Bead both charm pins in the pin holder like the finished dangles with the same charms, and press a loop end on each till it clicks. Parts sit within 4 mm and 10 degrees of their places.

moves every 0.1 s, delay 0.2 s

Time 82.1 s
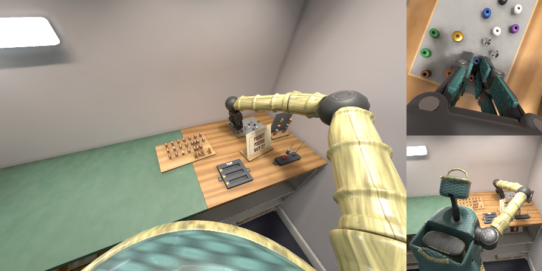C542 R567655443536591518544500410015e612557342

R500469500
R500456499
R500448499
R500445500e503476493
R501446498
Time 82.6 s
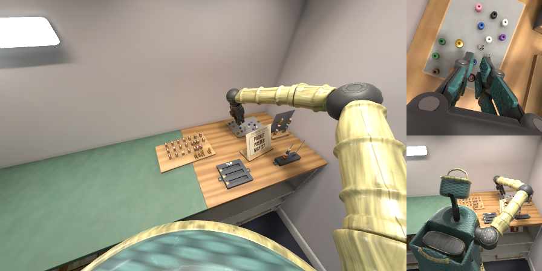C542 R568640443536591518544501410015e613550340

R505447493
R511453486499497500500
R517463479499491500500
R523475472500486500500
R530484465500483500500
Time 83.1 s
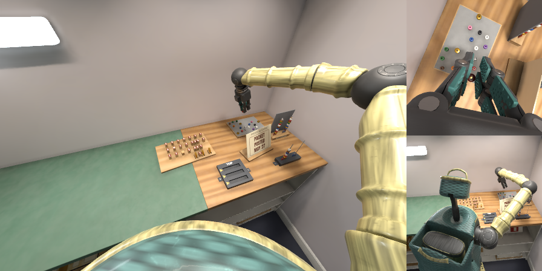C542 R571612438535592519547500412014e618536334

R533490460499482500500
R533493458499482500500
R532494458499482500500e550505452
R533494458500482500500
R534494458500482500500
